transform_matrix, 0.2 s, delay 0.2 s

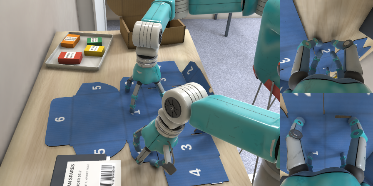R 517 -129 13, 0 0 -100, -66 75 0, 126, tips 0 -71 123, 72 0 123, 0 72 123, -71 0 123. L 573 99 19, 28 -25 -93, 77 64 7, 34, tips 0 24 123, 22 0 122, 0 -24 123, -24 0 123. Base. Camera 698 552 573, -18 -77 -61, -97 23 0
right matrix: -0.751 -0.660 0.003 0.517 -0.660 0.751 0.001 -0.129 -0.003 -0.002 -1.000 0.013; gripper: 0.126; thumb: 0.000 -0.071 0.123; index: 0.072 0.000 0.123; middle: 0.000 0.072 0.123; ring: -0.071 0.000 0.123
left matrix: -0.577 0.766 0.284 0.573 0.728 0.640 -0.246 0.099 -0.370 0.065 -0.927 0.019; gripper: 0.034; thumb: 0.000 0.024 0.123; index: 0.022 0.000 0.122; middle: 0.000 -0.024 0.123; ring: -0.024 0.000 0.123
base: 0.000 0.000 0.000

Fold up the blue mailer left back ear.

right matrix: -0.748 -0.664 -0.001 0.514 -0.664 0.748 0.008 -0.129 -0.004 0.006 -1.000 -0.004; gripper: 0.115; thumb: 0.000 -0.065 0.125; index: 0.060 0.000 0.127; middle: 0.000 0.067 0.126; ring: -0.070 0.000 0.124
left matrix: -0.576 0.769 0.277 0.573 0.731 0.636 -0.246 0.089 -0.366 0.061 -0.929 0.017; gripper: 0.035; thumb: 0.000 0.024 0.124; index: 0.024 0.000 0.123
